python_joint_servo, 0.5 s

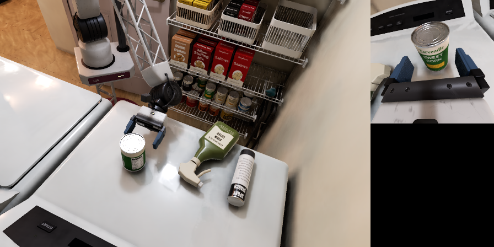R joints -13 7 41 85 -105 59 -46, 947 49 1028, 70 -69 -19, -70 -71 0, 94. Camera 1381 -38 1661, -55 31 -78, 38 92 9
arm.servo_j([-0.221, 0.121, 0.708, 1.487, -1.837, 1.026, -0.805])
arm.gripper.move(0.094)

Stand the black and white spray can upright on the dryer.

arm.servo_j([-0.289, 0.174, 0.564, 1.479, -1.362, 0.881, -1.141])
arm.gripper.move(0.080)
